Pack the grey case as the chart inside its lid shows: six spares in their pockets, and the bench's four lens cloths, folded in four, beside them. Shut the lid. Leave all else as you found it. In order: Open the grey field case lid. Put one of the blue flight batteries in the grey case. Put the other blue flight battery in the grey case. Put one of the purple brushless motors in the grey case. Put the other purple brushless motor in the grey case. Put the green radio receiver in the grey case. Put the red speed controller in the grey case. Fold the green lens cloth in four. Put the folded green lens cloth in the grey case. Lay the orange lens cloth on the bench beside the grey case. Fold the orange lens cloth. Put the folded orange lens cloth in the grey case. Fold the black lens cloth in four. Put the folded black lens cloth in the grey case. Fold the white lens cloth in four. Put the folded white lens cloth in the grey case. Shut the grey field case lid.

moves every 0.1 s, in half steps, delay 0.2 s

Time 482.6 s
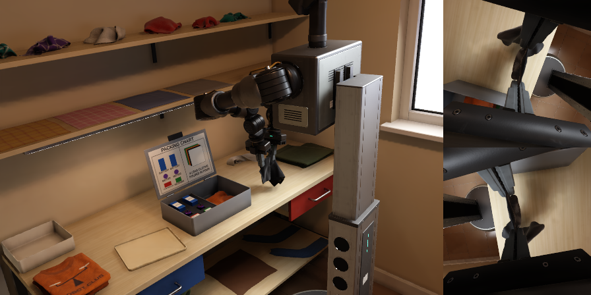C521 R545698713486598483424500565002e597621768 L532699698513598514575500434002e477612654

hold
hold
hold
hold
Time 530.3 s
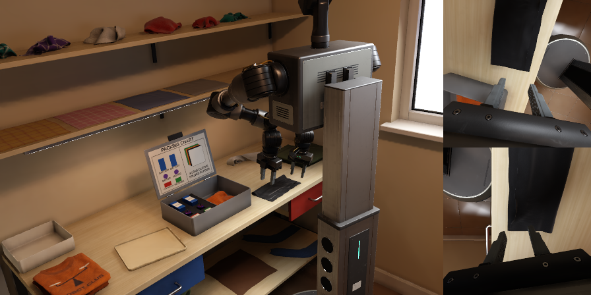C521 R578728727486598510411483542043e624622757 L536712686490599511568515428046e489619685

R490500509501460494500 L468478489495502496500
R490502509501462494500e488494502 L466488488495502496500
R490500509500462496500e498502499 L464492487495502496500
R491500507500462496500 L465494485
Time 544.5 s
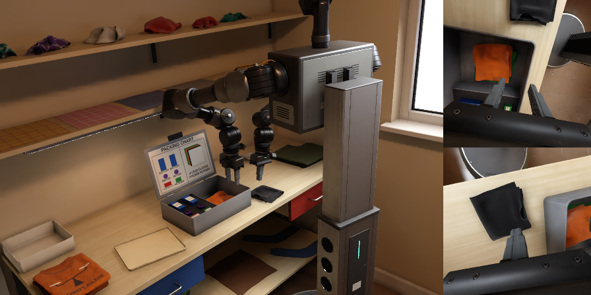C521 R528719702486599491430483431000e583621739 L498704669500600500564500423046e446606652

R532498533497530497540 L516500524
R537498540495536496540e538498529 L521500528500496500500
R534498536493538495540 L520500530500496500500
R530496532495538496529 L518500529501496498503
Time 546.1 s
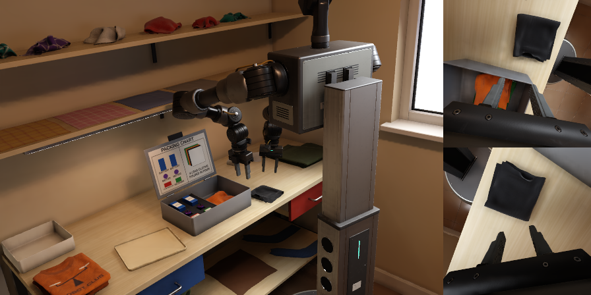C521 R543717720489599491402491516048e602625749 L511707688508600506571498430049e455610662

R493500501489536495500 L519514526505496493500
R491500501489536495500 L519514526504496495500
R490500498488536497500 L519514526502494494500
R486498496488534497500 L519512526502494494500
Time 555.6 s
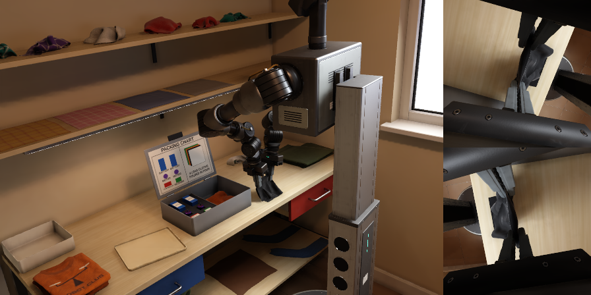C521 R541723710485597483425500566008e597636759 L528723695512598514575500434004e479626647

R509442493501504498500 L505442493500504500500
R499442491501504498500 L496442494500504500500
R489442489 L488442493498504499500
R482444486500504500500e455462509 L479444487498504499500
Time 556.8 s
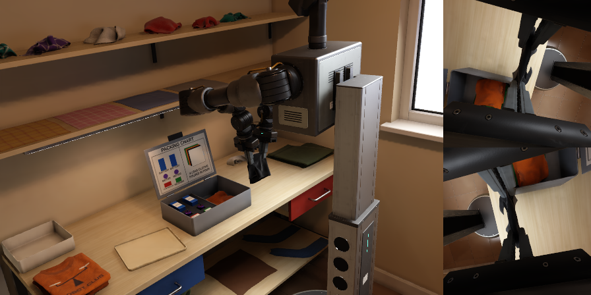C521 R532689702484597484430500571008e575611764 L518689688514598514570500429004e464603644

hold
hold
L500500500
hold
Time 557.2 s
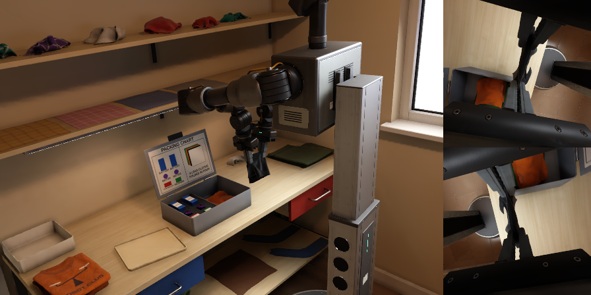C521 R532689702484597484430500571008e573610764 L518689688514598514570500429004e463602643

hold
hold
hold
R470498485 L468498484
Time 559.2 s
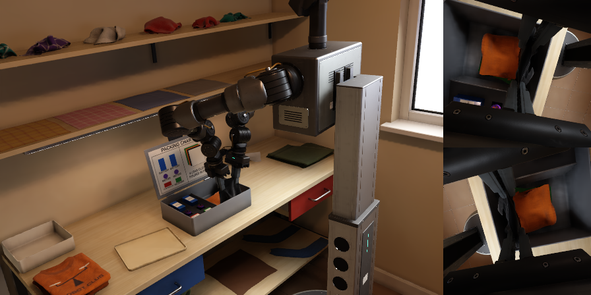C521 R499710679482597486432498573008e547621733 L484711666513598514568501427004e448610610

R458556554509500508500 L457554551509500508500
R459558550509500508500 L458556547509500508500
R464558543509500508500 L463556541508500508500
R477538527 L476536525506500507500
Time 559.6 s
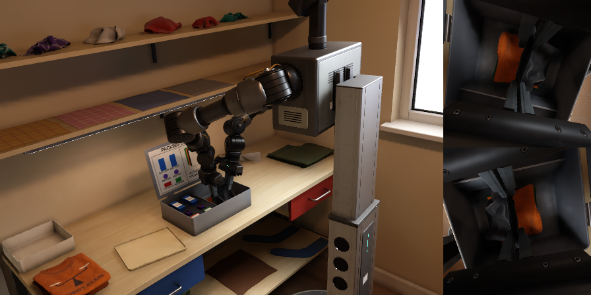C521 R489722689477597491432490573008e548625730 L475722676508598520568509427004e452617613

R493514512 L492512509
hold
hold
hold
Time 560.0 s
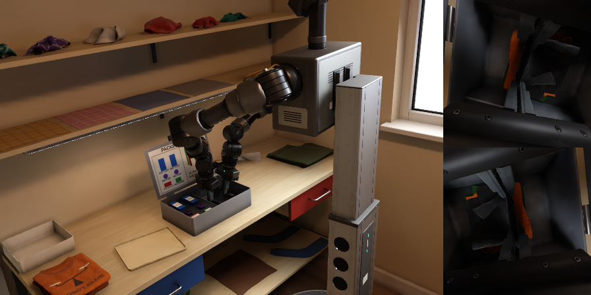C521 R485728694475597495432486572008e547628726 L471729680505597523567514428004e456622617

hold
R498504504500500500510 L497504503500500500511
R495506507500500500515 L493506506500500500520
R495506507 L493506506
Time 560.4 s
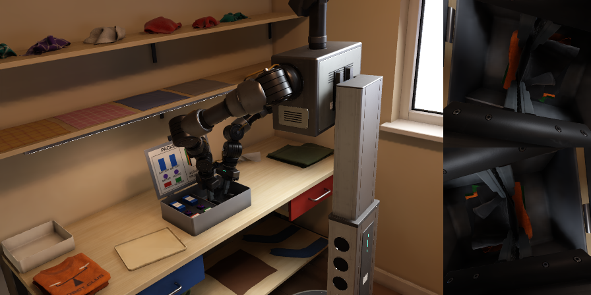C521 R485729694474597495432486572008e548628726 L471728680505597523568514428004e456622617

R492504508500500500521 L492504508500500500527
R492504508 L494504508
R492502508500500500511 L493502510500500500511
R492500508 L493500510
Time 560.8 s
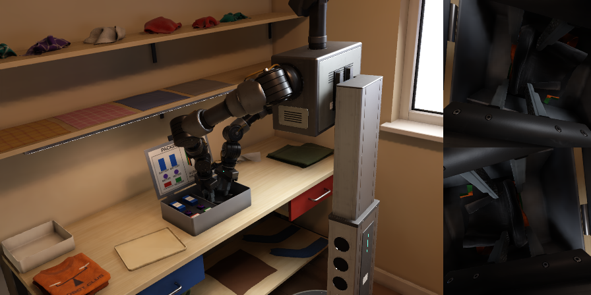C521 R484730695474597495432486572033e547629725 L469730682505597523568514428033e457623618

R492498509 L492498509
R491498511 L492498509
R488498512 L489498511
R488498512 L488498512
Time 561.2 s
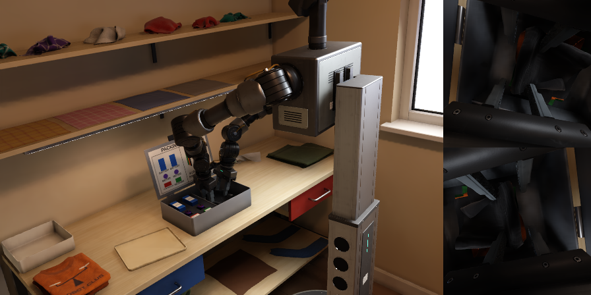C521 R482730697475597495432486572044e547629724 L467730683505597523568514428044e458623620

R491498511 L488498512e504492517
R493492506 L494492508
R497482501 L498482504
R503466499 L503466497
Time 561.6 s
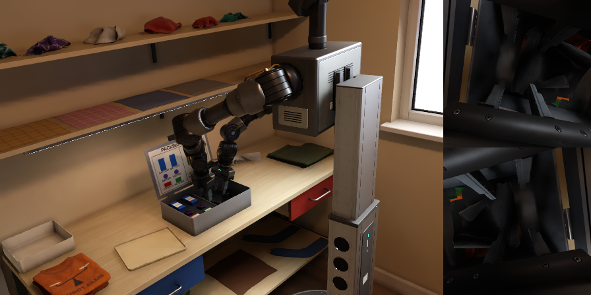C521 R480729700475597495432486572044e546628723 L465730686505597523567514427044e458622622

R507450494e500468535 L508450492
R511434489e500460541 L509434489
R513428486e501460539 L513430486
R510450491 L509450489
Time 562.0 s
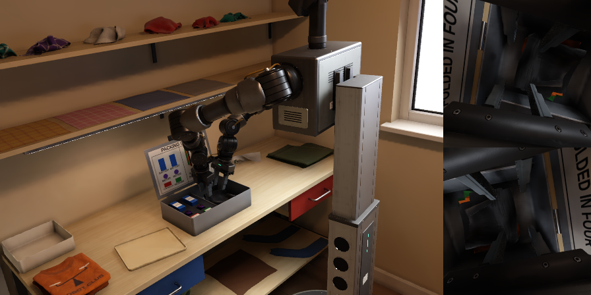C521 R480721699474596495432486572044e546624727 L466721685504597523568514428044e455617621

hold
hold
hold
hold
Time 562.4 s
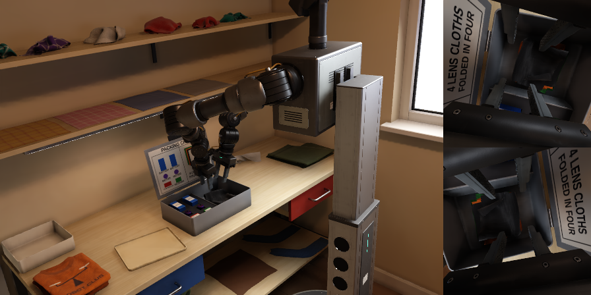C521 R482713697474596495432486572044e546619732 L467713683504597523568514428044e451611617

R501500498
hold
R501500498
hold
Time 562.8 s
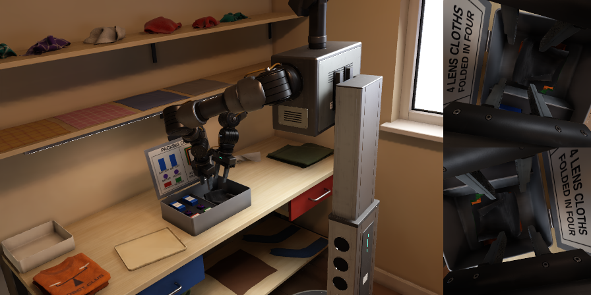C521 R482713697474597495432486572044e546619732 L467713683505597523568514428044e452611617

hold
hold
R525484502500502496486 L515500496494500498492
R551470502499506491500 L527500492488500497483
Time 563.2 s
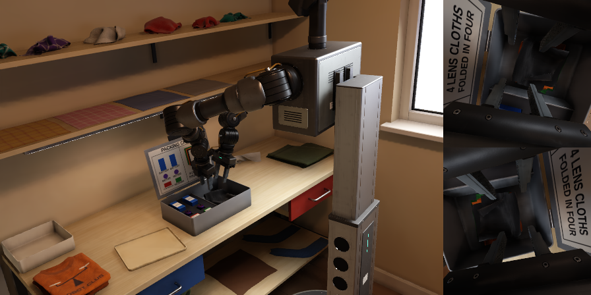C521 R482713697474597495432486572044e545619732 L467713683505597523568514428044e452612617

R562466507500508489500 L534500493486500496500
R565470510498508488500 L535500493484498496491
R563476511498506488500 L536502492486498496500
R563484511498508488500 L535502493488500497492
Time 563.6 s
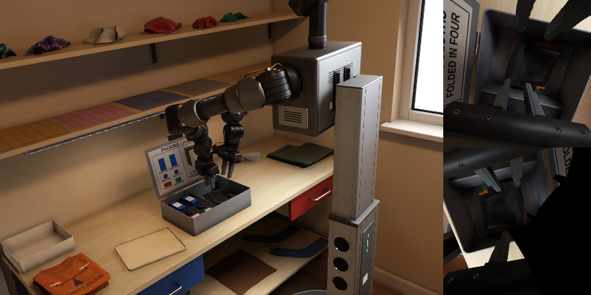C521 R492708698480598495435490575030e548617737 L473714682507599516568507427021e453612621

R562494513501512487500e519494526 L534508493
R565498517501514487500e518496523 L535512495496500498491
R566500519503516488500e522500525 L536518498
R564500523502516490500e524500525 L537522500
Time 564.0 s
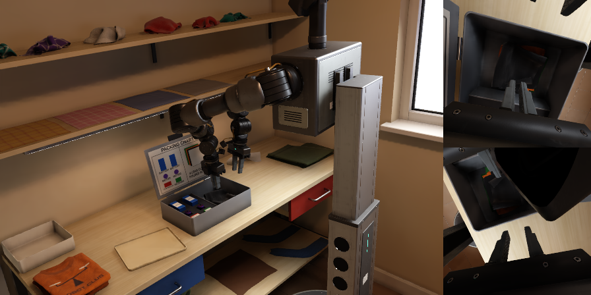C521 R505705701487599496440495580030e553615744 L480715681509599509568500427003e456613626

R564502523502516490500e521486528 L537528500
R565500526502516490500e517480527 L535532500
R566500528503516488500e519482528 L524540499
R561500526500516489500e516478524 L513546499
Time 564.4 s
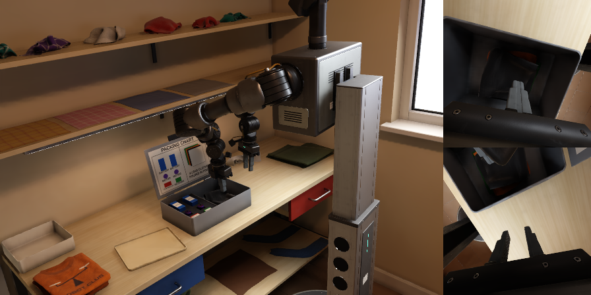C521 R518705706494600499449498586030e557614750 L487720681509599508568500427000e459617628

R539500516501510494500e508480517 L502544496
L494536493
R502500501 L486522487
L481512483
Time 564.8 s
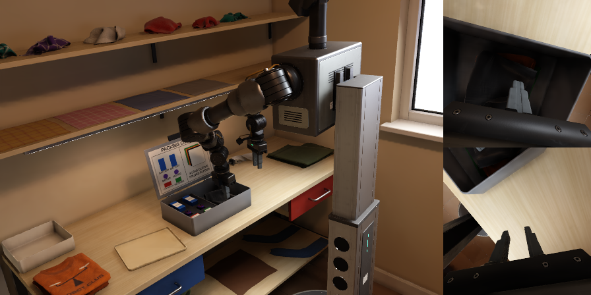C521 R528705710499600500457500590030e560610755 L490729680509599508568500427000e463623629

L478504480
L478502480
L476500479
L476500479e486490483
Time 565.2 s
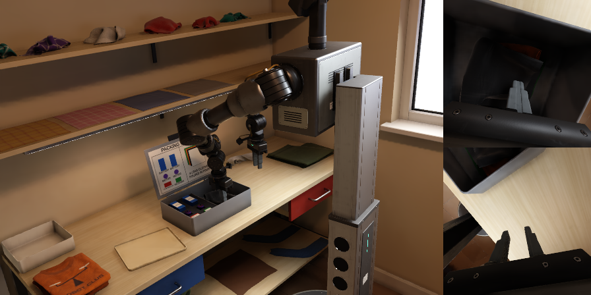C521 R528705710500600500457500590030e560610755 L486731677509599508568500427000e462625626

L478500480
L480500481
L480500481
L482498481
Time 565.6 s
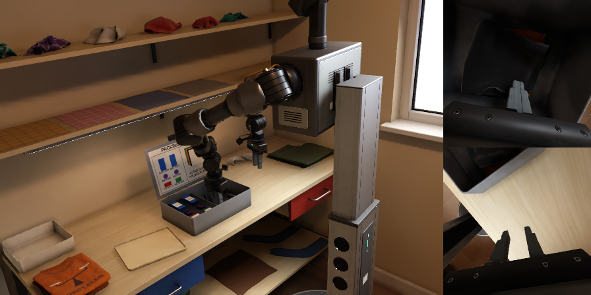C521 R528705710500600500457500590030e560610755 L481731673509599508568500427000e459623622

L486494487
L492486494
L500464500
L507440505
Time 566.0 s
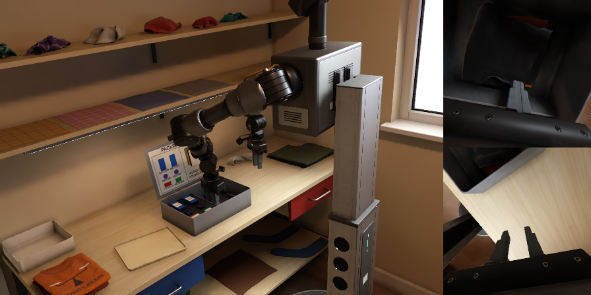C521 R528705710500600500457500590030e560610755 L478730669509599508568500427000e457622618

L515426515
L526422522e487452521
L536426524
L538440523
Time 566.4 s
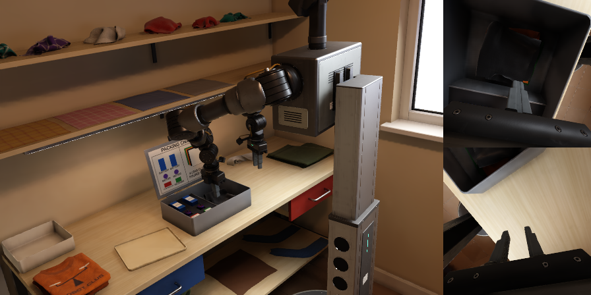C521 R528705710500600500457500590030e560610755 L480718671509599509569500427000e453616618

L524466515
L508488506
hold
L501500498
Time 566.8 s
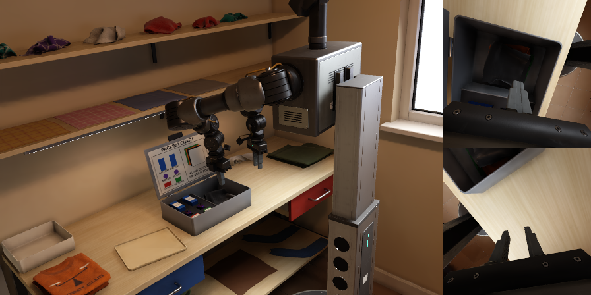C521 R528705710500600500457500590030e560610755 L486708675509599508569500427000e453609623

hold
hold
hold
hold
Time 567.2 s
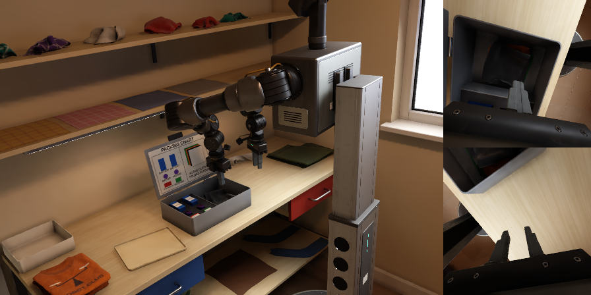C521 R528705710500600500457500590030e560610755 L486708675509599508568500427000e453609623

hold
R500500500
hold
hold
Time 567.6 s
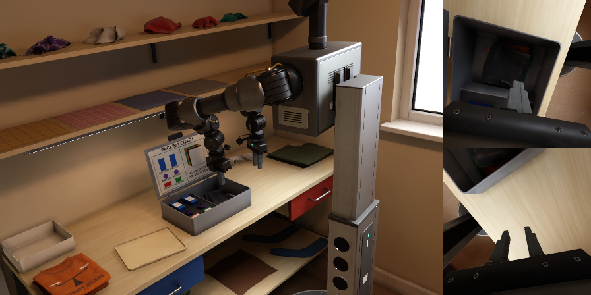C521 R528705710500600500457500590030e560610755 L486708675509599508568500427000e453609623

R502498501
L500498500
Re497502501 Le497502501
hold
Re497506503 Le496506500
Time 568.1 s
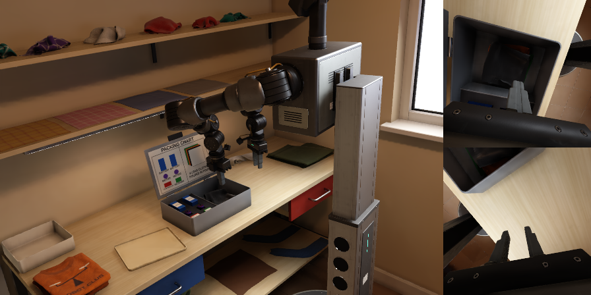C521 R528705710500600500457500590030e560610755 L486707675509599508568500427000e453609623

Re497506503 Le496506500
Re496510505 Le494510499
Re496508505 Le494510499
R500498500e496510505 Le494512499
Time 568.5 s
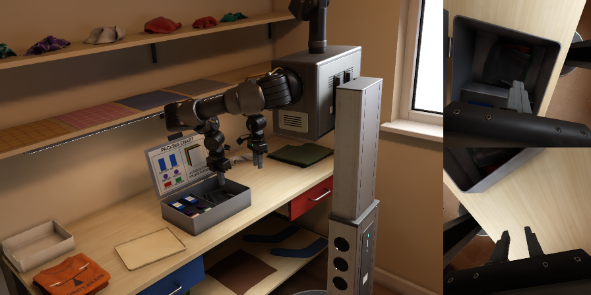C521 R528705710500600500457500590030e560611756 L486707675509599508569500427000e452610623

Re496510505 Le494510499
Re496512505 L500498500e494512499
Re496512505 Le494512499
Re496512505 Le494514499
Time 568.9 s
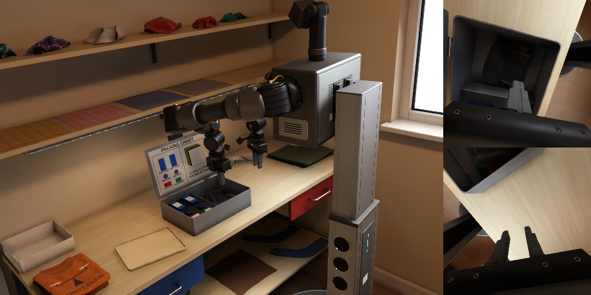C521 R528705710499600500457500590030e559613757 L486707675509599508568500427000e450612622

Re496512505 Le494514499
Re496512505 Le494514499
Re496512505 Le496514500
Re497512503 Le496514500
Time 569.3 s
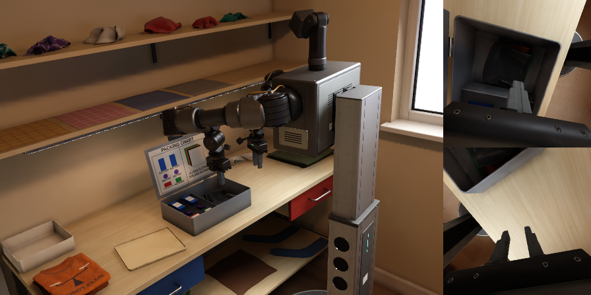C521 R528705710499600500457500590030e559615758 L486707675509599508569500427000e449615622

Re497512503 Le496512500
Re498510504 Le496512500
Re499512502 Le496514498
Re499510502 Le498512499
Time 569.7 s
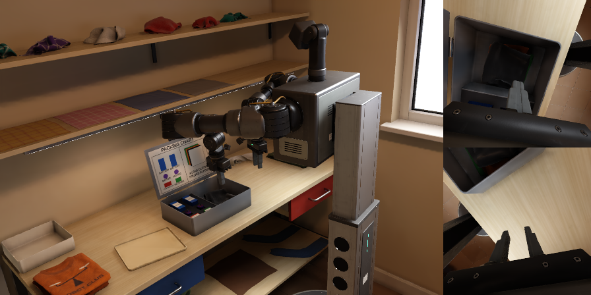C521 R528705710499600500457500590030e558618759 L486707675509599508568500427000e448618622

Re499508502 Le498512499
Re499508502 L500502500e498512499
Re501510503 Le498512499
R500500500e502508501 Le498510499
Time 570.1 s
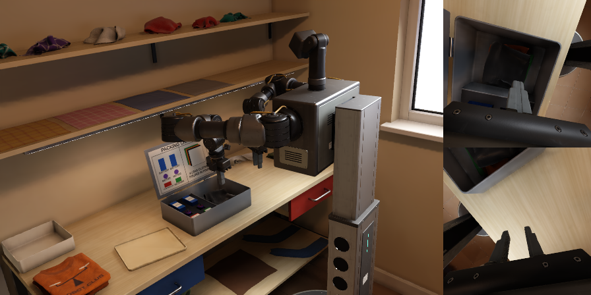C521 R528705710499600500457500590030e558620760 L486707675509599508569500427000e447621622

Re502506501 Le499508497
R500502500e501508498 Le499508497
Re501510498 Le501508498
L500500500
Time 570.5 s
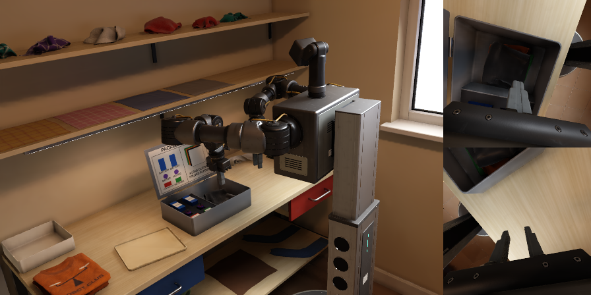C521 R528705710499600500457500590030e559621760 L486707675509599508568500427000e447623621

Re501502498 Le502504501
hold
hold
R500500500
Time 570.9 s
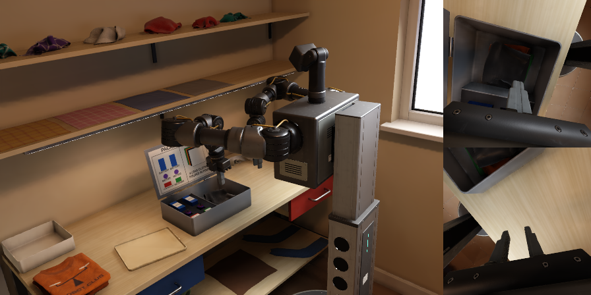C521 R528705710500600500457500590030e559623760 L486707675509599508569500427000e447624621

hold
hold
hold
R512520538501506498500e527488523
R522540575501512498500e552476537
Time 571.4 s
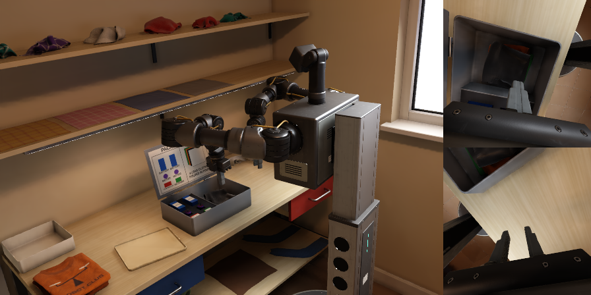C521 R528705710500600500457500590030e559623760 L486707675509599508568500427000e447624621

R526546596500516500500e564472543
R526544598499516502500e567492542
R522540596500514500500e569514542
R518538595500514500500e565522536
